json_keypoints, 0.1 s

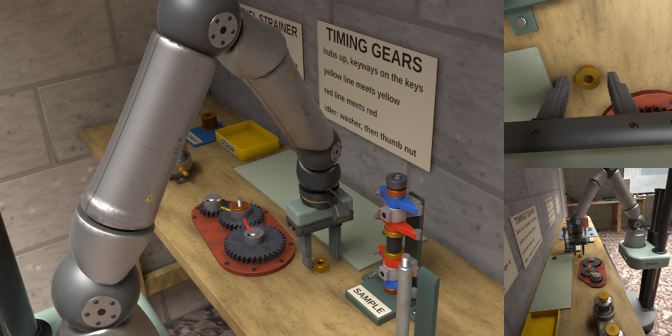R 449 65 25, -1 0 -100, -99 10 1, 45. Camera -61 -683 701, 40 78 -47, 87 -49 -8
{"arm": {"points": [449.6, 64.2, 145.0, 481.3, 61.4, 24.8, 416.6, 68.1, 25.1]}}

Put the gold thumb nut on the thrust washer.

{"arm": {"points": [449.5, 64.2, 134.0, 481.3, 61.4, 13.8, 416.6, 68.1, 14.1]}}
